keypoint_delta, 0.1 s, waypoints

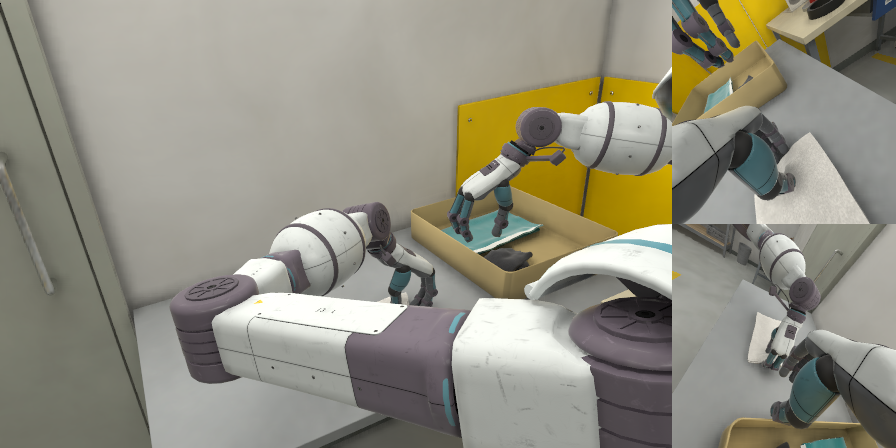R 285 522 983, -1 100 -1, -100 -1 -8, 46, tips 22 25 153, 30 91 155, 6 91 155. L 114 681 933, -10 99 -5, -90 -11 -42, 31, tips 22 -33 153, 29 -89 154, 6 -80 155. Base. Camera 704, -4 44 90, 100 8 0

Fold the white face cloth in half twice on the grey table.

R500500501495501499504501500t500500500m500501500 L496505498506500502488499494t500496500i500504501m500507500 B500500500
